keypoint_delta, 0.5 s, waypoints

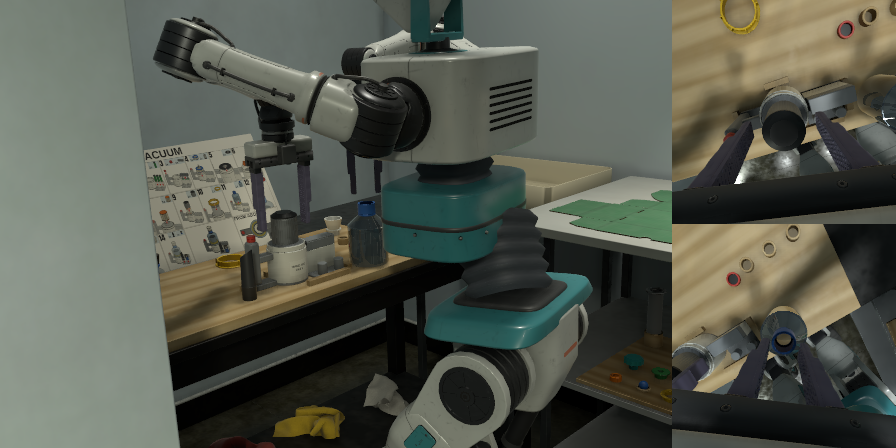R 45 326 1531, 0 100 0, 100 0 2, 40. L -126 366 1440, 0 100 0, 86 0 51, 86. Base. Camera 512, -1 25 97, 100 6 0

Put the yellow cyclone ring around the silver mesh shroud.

R500500500500499500500499500 L480454518500499500500499500 B500500500
